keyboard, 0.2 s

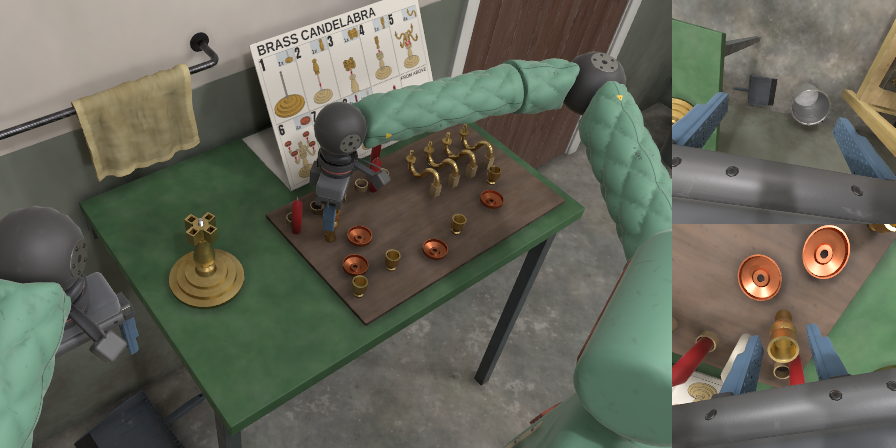R 59 940 888, 0 100 0, -23 0 -97, 46. L -246 719 414, 0 100 0, -79 0 -62, 110. Base. Camera 1019, 5 74 68, 100 -7 0

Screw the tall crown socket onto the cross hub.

R> x22
